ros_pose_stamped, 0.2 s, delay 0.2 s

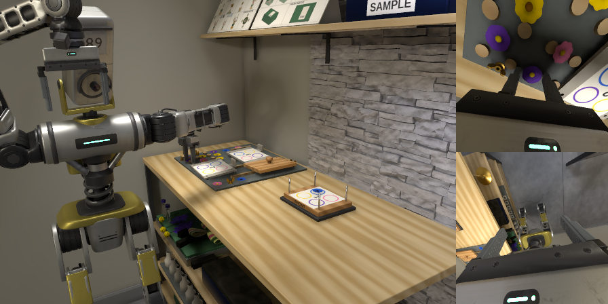R 337 -52 452, 0 0 -100, 0 -100 0, 110. L -356 464 31, 0 1 -100, 97 26 0, 45. Base. Camera 1220 -124 571, -85 43 -29, 46 89 -4
right_pose: {position: {x: 0.3372, y: -0.0520, z: 0.4516}, orientation: {x: -1.000, y: 0.000, z: 0.000, w: 0.000}}
right_gripper: {position: 0.1100}
left_pose: {position: {x: -0.3560, y: 0.4641, z: 0.0312}, orientation: {x: -0.610, y: -0.793, z: -0.002, w: 0.003}}
left_gripper: {position: 0.0448}
base: {forward: 0.0000, left: 0.0000, turn_left: 0.000}

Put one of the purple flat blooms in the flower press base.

right_pose: {position: {x: 0.3372, y: -0.0519, z: 0.4516}, orientation: {x: -1.000, y: 0.000, z: 0.000, w: 0.000}}
left_pose: {position: {x: -0.3559, y: 0.4644, z: 0.0306}, orientation: {x: -0.609, y: -0.793, z: -0.002, w: 0.003}}
left_gripper: {position: 0.0418}
base: {forward: -0.0002, left: 0.0000, turn_left: 0.000}
